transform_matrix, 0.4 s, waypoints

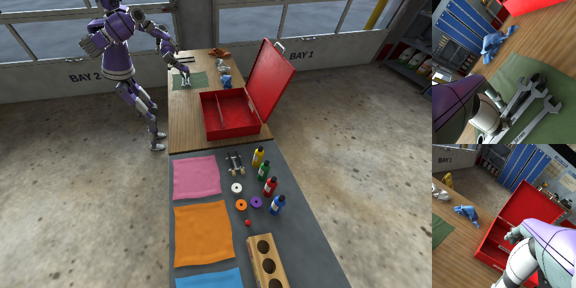R 409 -413 1265, 0 0 -100, 100 0 0, 96, tips 15 -12 123, 21 106 124, 4 106 125, -13 107 122. L 472 -68 895, 3 25 -97, -99 12 0, 0, tips 15 -38 123, 21 -51 125, 4 -51 124, -13 -50 121. Base. Camera 578 -1569 1734, 6 64 -76, 99 -12 -2
right matrix: 0.001 1.000 0.000 0.409 1.000 -0.001 0.000 -0.413 0.000 0.000 -1.000 1.265; gripper: 0.096; thumb: 0.015 -0.012 0.123; index: 0.021 0.106 0.124; middle: 0.004 0.106 0.125; ring: -0.013 0.107 0.122
left matrix: -0.115 -0.993 0.029 0.472 -0.962 0.118 0.247 -0.068 -0.248 0.000 -0.969 0.895; gripper: 0.000; thumb: 0.015 -0.038 0.123; index: 0.021 -0.051 0.125; middle: 0.004 -0.051 0.124; ring: -0.013 -0.050 0.121
base: 0.000 0.000 0.000

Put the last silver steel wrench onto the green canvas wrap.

right matrix: 0.001 1.000 0.000 0.410 1.000 -0.001 0.000 -0.413 0.000 0.000 -1.000 1.265
left matrix: -0.107 -0.994 0.027 0.472 -0.963 0.110 0.246 -0.068 -0.248 0.000 -0.969 0.891; thumb: 0.013 -0.049 0.120; index: 0.020 -0.046 0.123; middle: 0.004 -0.049 0.123; ring: -0.012 -0.046 0.119
base: 0.000 0.000 0.001
